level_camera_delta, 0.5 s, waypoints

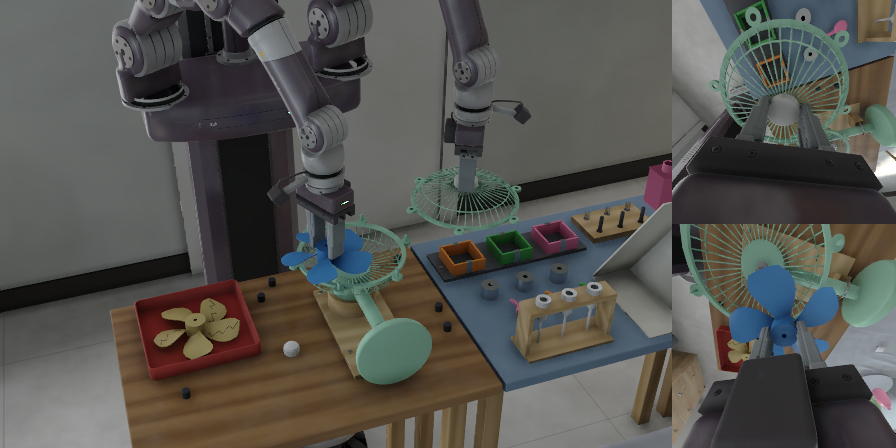R -40 856 1196, -1 100 0, 68 0 -73, 36. L 221 825 1354, -1 100 1, -21 0 -98, 42. Base. Camera 1792, -2 56 83, 100 3 0

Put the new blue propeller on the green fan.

R541514564501500500464 L500500500500500500490 B500500500
